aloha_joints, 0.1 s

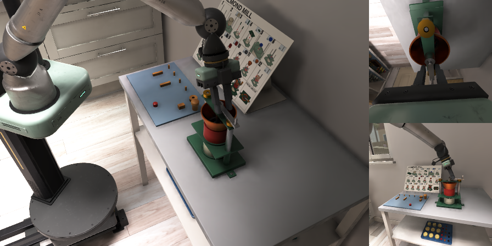R joints -15 35 -6 82 -20 50 65, 684 50 217, 30 -28 -91, 69 73 0, 24. Torso joints 492. Camera 821 -591 806, -26 66 -71, 93 36 -1
[-0.262, 0.618, -0.107, 1.426, -0.357, 0.877, 1.140, 0.22, 0.492]

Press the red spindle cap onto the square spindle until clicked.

[-0.263, 0.619, -0.107, 1.425, -0.357, 0.878, 1.140, 0.27, 0.492]
